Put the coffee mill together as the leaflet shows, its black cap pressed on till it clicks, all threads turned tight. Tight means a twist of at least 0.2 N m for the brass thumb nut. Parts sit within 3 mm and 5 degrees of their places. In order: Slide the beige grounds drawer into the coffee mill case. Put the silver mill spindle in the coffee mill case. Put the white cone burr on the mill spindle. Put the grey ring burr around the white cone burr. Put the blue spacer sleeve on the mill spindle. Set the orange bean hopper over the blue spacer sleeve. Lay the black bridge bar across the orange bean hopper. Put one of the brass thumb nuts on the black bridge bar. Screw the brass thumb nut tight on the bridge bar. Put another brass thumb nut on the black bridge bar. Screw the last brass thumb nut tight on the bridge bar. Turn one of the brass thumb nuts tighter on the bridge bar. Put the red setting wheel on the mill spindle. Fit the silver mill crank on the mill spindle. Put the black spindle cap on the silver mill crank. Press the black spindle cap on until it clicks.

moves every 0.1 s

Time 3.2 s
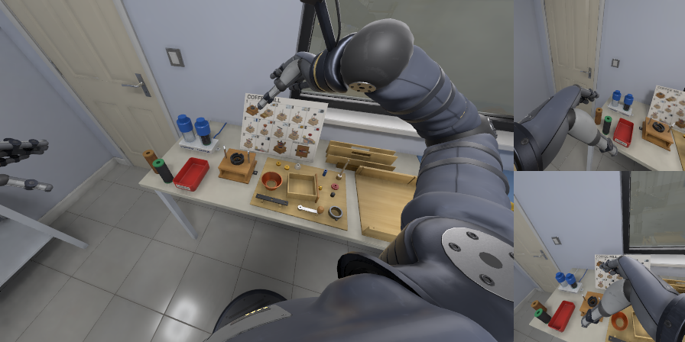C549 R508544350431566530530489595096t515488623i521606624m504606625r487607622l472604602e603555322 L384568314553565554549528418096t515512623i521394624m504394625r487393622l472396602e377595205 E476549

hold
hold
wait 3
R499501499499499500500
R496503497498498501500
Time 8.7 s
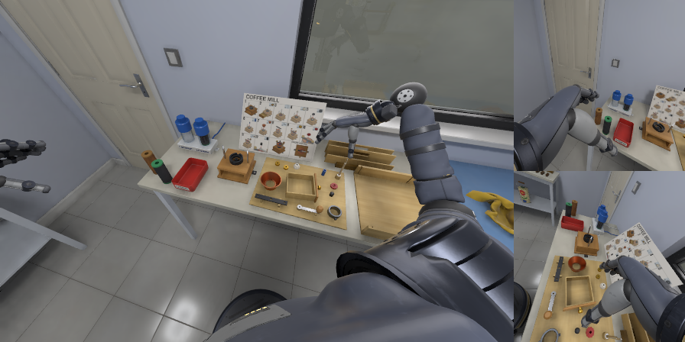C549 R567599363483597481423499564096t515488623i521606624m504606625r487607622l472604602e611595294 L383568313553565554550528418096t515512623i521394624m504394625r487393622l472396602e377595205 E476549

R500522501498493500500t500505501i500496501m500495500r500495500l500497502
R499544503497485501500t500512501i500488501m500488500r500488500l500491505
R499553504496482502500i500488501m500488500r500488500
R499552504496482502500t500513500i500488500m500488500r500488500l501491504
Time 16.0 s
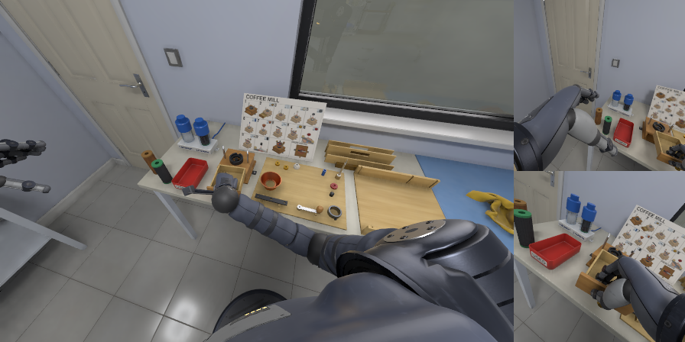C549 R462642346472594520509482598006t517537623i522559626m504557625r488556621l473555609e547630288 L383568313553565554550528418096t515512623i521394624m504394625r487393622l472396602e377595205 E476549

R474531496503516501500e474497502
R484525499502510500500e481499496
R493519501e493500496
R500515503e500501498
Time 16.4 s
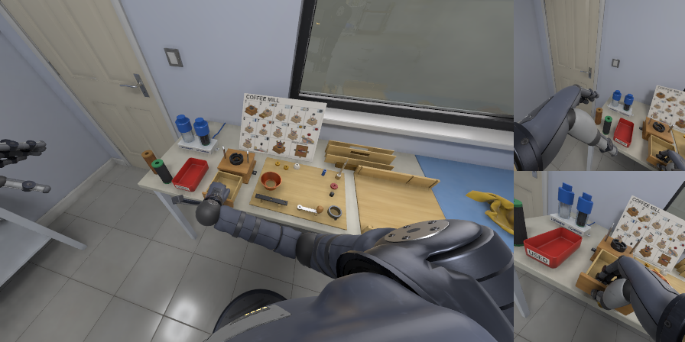C549 R456652346475594525520480596006t517537623i522559626m504557625r488556621l473555609e540629288 L383569313553565554550528418096t515512623i521394624m504394625r487393622l472396602e377595205 E476549

R502512503e502501499
R502508502e502501500
R501505501e501500500
hold
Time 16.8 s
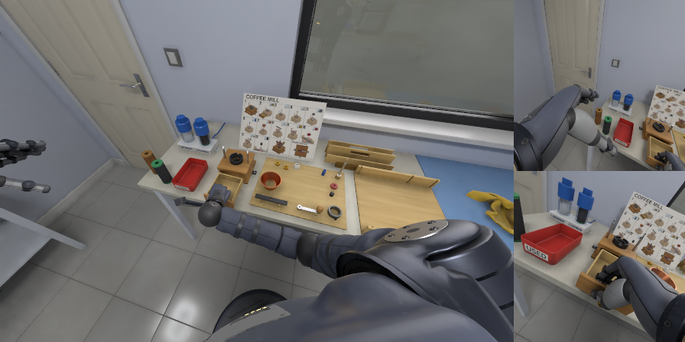C549 R456656347475594525520480596006t517537623i522559626m504557625r488556621l473555609e540629287 L383569313553565554550528418096t515512623i521394624m504394625r487393622l472396602e377595205 E476549

hold
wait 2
Rt494531485i498476489r500497499
R500500501
R502501503501501499500
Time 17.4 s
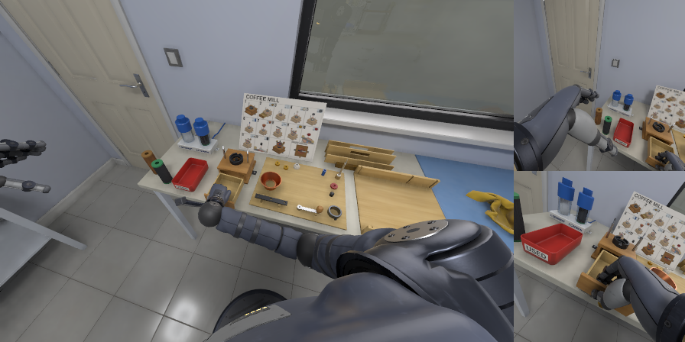C549 R456656347475594525520480596006t515537623i518559626m504558625r488556621l473555608e540629287 L383569313553565554550528418096t515512623i521394624m504394625r487393622l472396602e377595205 E476549

R503502505501502498500t497531485i501475488r500496498l501500500
R503502505500502498500
R502502506500501498500l499500500
R502503507i498478489
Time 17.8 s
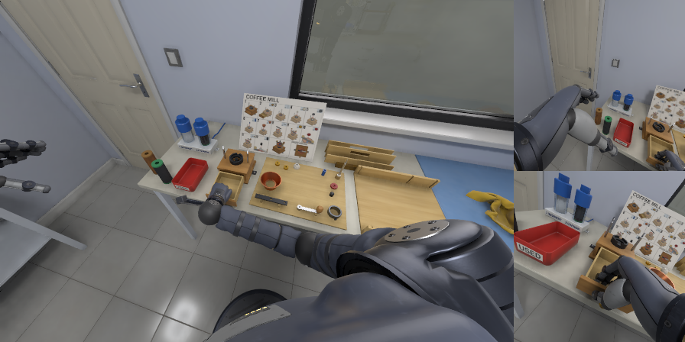C549 R457657349478594526522479595007t513535624i522557625m504557625r487557621l473557609e539629288 L383569313553565554550528418096t515512623i521394624m504394625r487393622l472396602e377595205 E476549

R502505506
R501508504t500533483i497480490
R498508503500503500500
R495504505500506500500
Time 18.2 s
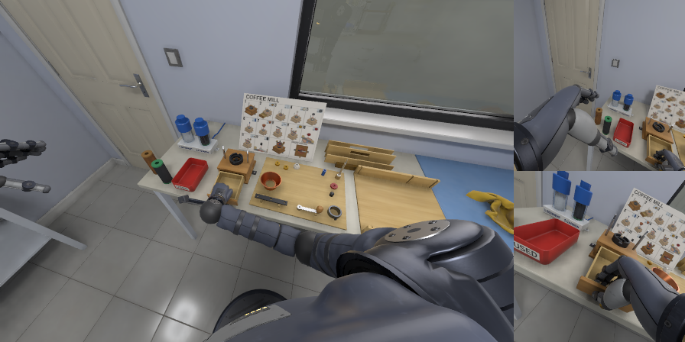C549 R457660352478594526523479595007t512535624i521557625m504557625r487557621l472557609e538629288 L383568313553565554550528418096t515512623i521394624m504394625r487393622l472396602e377595205 E476549

R494500506501507500500
R494500507501506500500t502533484i499479490l501498500
R496500505500500500500
R499500503500491500500
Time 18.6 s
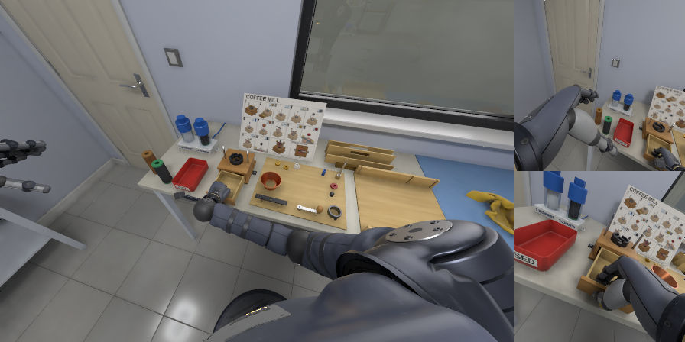C549 R455660354480594527529479593007t512535624i520557625m504557625r487556621l472556609e534628289 L383569313553565554550528418096t515512623i521394624m504394625r487393622l472396602e377595205 E476549

R501500503500486500500
R502500503500484500500e523499512
R502500504501483500500t502534484m500493497r501498500l500499500
R501500504501484499500
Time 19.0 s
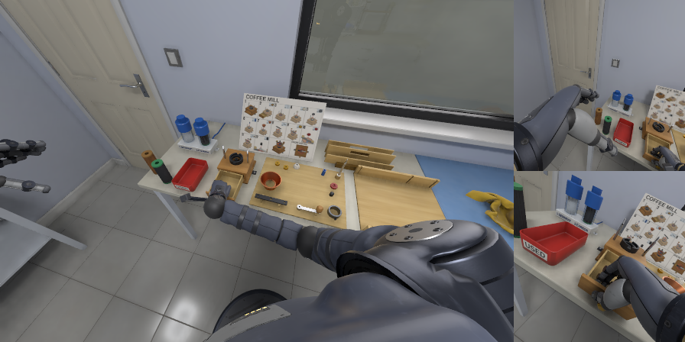C549 R455660355474594522508479597007t514534624i520558625m504555624r488553620l473555609e542627293 L383568313553565554550528418096t515512623i521394624m504394625r487393622l472396602e377595205 E476549

R502500505500488499500m500495498r500499500
R503500508500494500500
R504499511m501497499r500498499l500499500
R505498514500501500500
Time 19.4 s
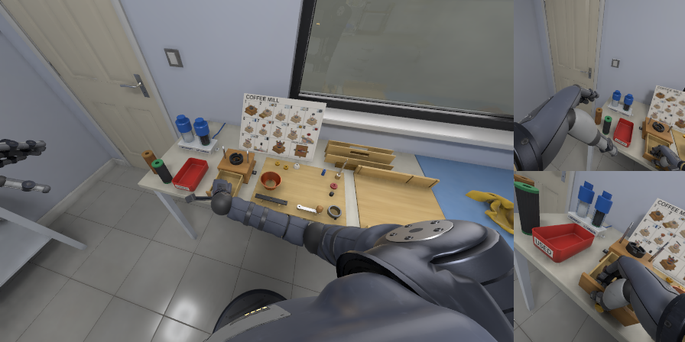C549 R456660356472594519498480598007t516533625i520557625m504553623r488552620l473554609e546627296 L383568313553565555550528418096t515512623i521394624m504394625r487393622l472396602e377595205 E476549

R505498515
Rt504539480i500483492m500496497
Rl500501500
R505499512 L501501504
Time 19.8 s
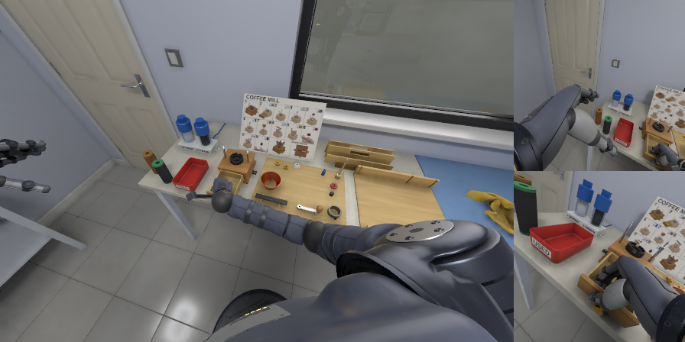C549 R456660357472594518499481598007t518530625i522554624m505550621r488551620l473553609e546626296 L383568313553565555550529418096t515512623i521394624m504394625r487393622l472396602e377595206 E476549

Rm500499500 L501501504
R502499508502503500500i497485493l500499500 L500501503
R502498502502507499500
R502498497501509499500t502541481
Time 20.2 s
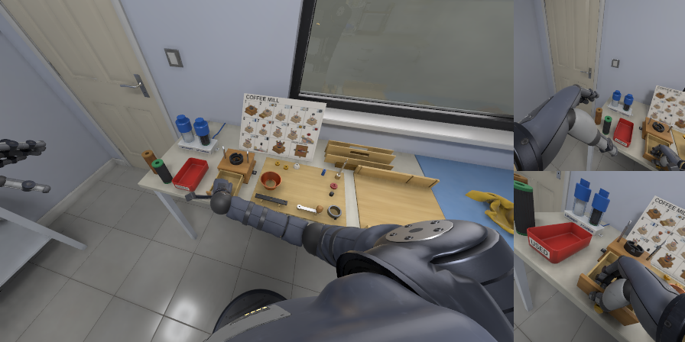C549 R456660356474594520503480598007t517531624i521555624m505551622r488551620l473553609e545627295 L383568313553565555550528418096t515512623i521394624m504394625r487393622l472396602e377595205 E476549

R501498493501509500500t503539482i499483492m500496498l500501500
R499498489501509500500t504537483i499481491m500493496
R499499485501509500500t504535483i498479490m500491495r500498499
R499496485501508500500
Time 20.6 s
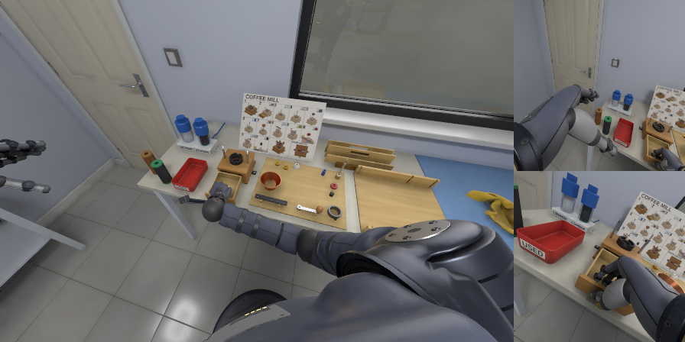C549 R456660351477594524517479596007t518534624i524557625m504555624r488554621l473554609e540629289 L383568313553565554550528418096t515512623i521394624m504394625r487393622l472396602e377595204 E476549

R500493488500505500500t502534484r501496498l500499500
R501492492500503500500
R501491494t501531485i503476489r500500501
R501492495
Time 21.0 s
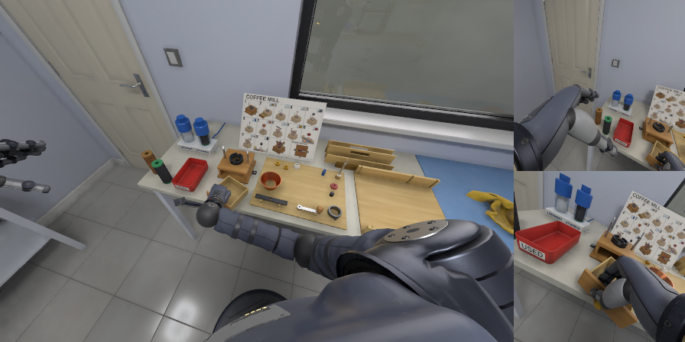C549 R457656347478594526522479595005t520537623i517559625m503554623r489550619l473553609e538629286 L383568313553565554550528418096t515512623i521394624m504394625r487393622l472396602e377595205 E476549

Rt499530485
Rt498530486r500499500l500501500
hold
hold
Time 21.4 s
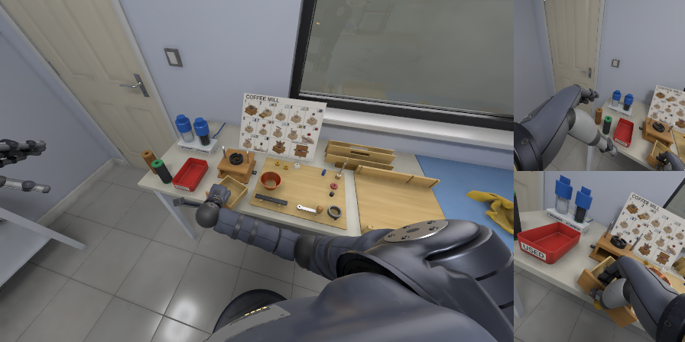C549 R457655347478594526522479595005t520537624i518559626m503554623r488550620l473554609e538630286 L383568313553565554550528418096t515512623i521394624m504394625r487393622l472396602e377595205 E476549

R499499506e500497507
R498500510t497530485i502475488m502491494r500499499l500499500
R498504508
R499506504
